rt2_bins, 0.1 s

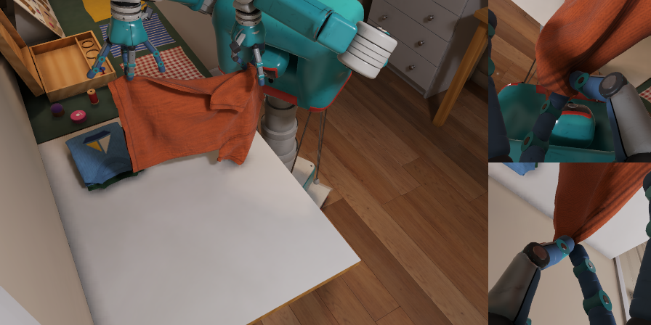R 568 -116 407, 21 -3 -98, 53 84 9, 0, tips 0 -4 125, 75 0 122, 0 8 128, -81 0 120. L 325 48 338, 0 0 -100, 83 -56 0, 3, tips 0 8 123, 75 0 122, 0 -8 123, -76 0 122. Base. Camera 1077 497 982, -55 -34 -76, -53 85 0

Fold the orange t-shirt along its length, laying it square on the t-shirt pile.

0 122 124 131 129 129 116 255 128 128 128 128 128 128 128 128 128 128 128 128 131 137 131 129 129 115 255 128 128 128 128 128 128 128 128 128 128 128 128 128 128 128
